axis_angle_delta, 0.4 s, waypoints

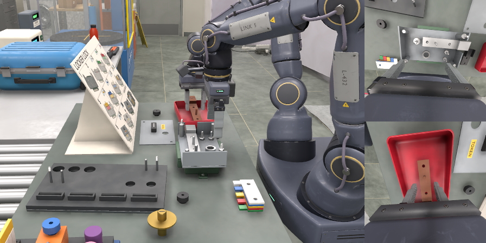R 340 -346 42, 0 0 -100, 100 5 0, 45. L 339 8 127, 0 0 -100, -3 -100 0, 109. Base. Camera 515 888 505, -10 -92 -39, -100 10 2

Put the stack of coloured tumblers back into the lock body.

right position: -0.3 1.9 3.9; rotation: 0.01 -0.02 -1.00 10.5; gripper: 4.8
left position: -3.5 8.9 -1.2; rotation: 0.82 0.56 -0.10 0.2
base: 0.0 0.0 0.0
